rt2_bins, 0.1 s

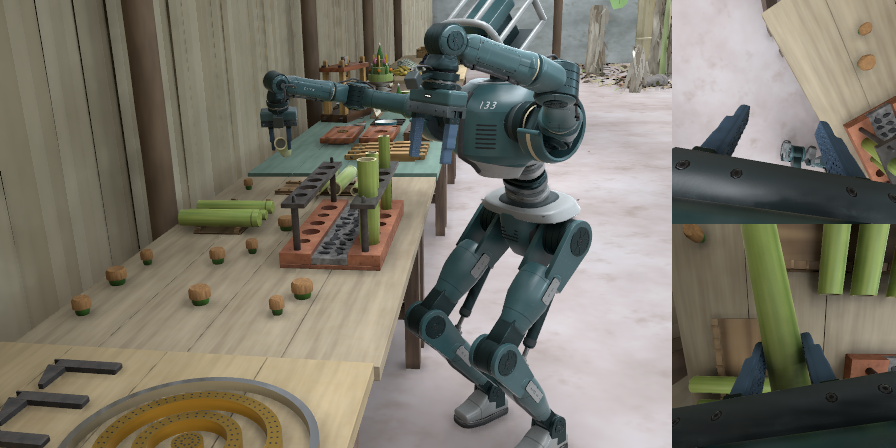R 399 -566 934, -12 -19 -98, -84 53 0, 39. L 585 378 1074, 18 -1 -98, 3 -100 2, 77. Base. Camera 1429 1379 1350, -51 -81 -30, -84 54 -5

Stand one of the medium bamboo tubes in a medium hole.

0 130 143 139 137 123 135 254 128 128 128 128 128 128 78 128 128 128
